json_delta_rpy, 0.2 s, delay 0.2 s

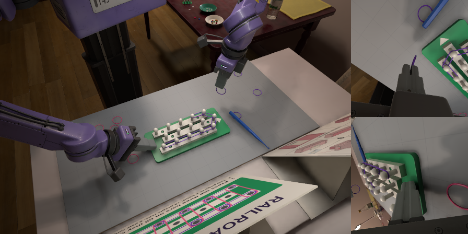R 444 -158 32, 20 76 -62, -15 -60 -78, 0. L 445 126 112, -11 -4 -99, 36 -93 0, 2. Base. Camera 760 -313 612, -48 38 -79, 64 77 -1

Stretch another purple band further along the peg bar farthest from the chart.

{"left": {"position": {"x": -3.0, "y": -41.5, "z": -1.5}, "rotation": {"roll": 0.3, "pitch": 0.0, "yaw": -7.8}, "grip": 0.03}}
